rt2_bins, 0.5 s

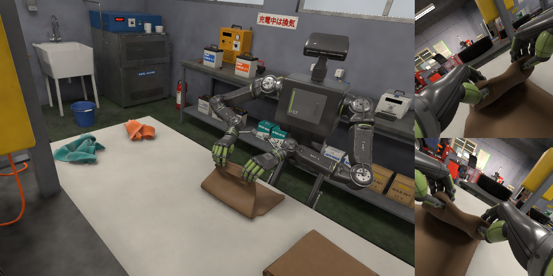R 493 -183 903, 47 22 -85, 87 4 49, 2, tips 20 45 121, 25 63 126, 3 61 125, -13 55 122, -28 56 109. L 501 -57 903, 44 -29 -85, -84 20 -50, 2, tips 19 -46 121, 23 -64 126, 4 -61 125, -13 -56 122, -27 -57 109. Base. Camera 1331 312 1549, -72 -51 -47, -61 79 8

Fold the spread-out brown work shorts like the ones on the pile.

0 111 127 113 129 80 128 255 128 128 128 128 128 128 128 128 128 128 128 128 128 128 128 111 128 113 117 82 130 255 128 128 128 128 128 128 128 128 128 128 128 128 128 128 128 128 128 128
